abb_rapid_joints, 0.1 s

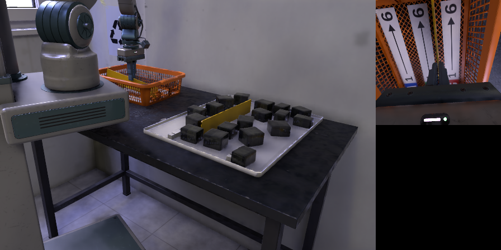R joints -37 35 6 121 -7 24 -62, 373 288 77, -1 1 -100, -94 -34 0, 2. Torso joints 522. Base. Camera -158 -853 379, 54 75 -38, 82 -58 3
MoveAbsJ [-37.2,34.7,6.0,121.1,-6.6,24.5,-61.7], vmax, fine, tool0;
g_MoveTo 2.3;
Set_torso [521.9];
Set_base [0.0,0.0,0.0];

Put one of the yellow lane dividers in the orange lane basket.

MoveAbsJ [-38.1,37.4,5.1,120.6,-7.5,22.6,-60.8], vmax, fine, tool0;
g_MoveTo 0.0;
